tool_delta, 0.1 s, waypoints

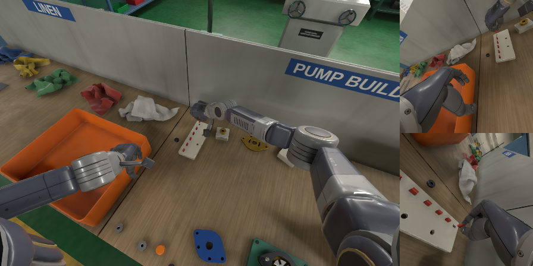R -1 650 572, 7 92 38, -89 -12 44, 0, tips 14 38 124, 17 54 126, 7 44 67, -10 42 60, -22 40 54. L -217 552 274, 0 100 0, 10 0 -100, 56, tips 15 -11 124, 24 -82 126, 6 -82 126, -10 -40 66, -21 -39 60. Base. Head 0 53. Camera 705, 0 80 60, 100 0 0

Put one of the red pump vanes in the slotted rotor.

R505496488500500500500t501505499i501496499m500500500r500500500l500500500 L501500500500500500501t500500500i500500500m500500500r500500500l500500500 B500499500 E502499
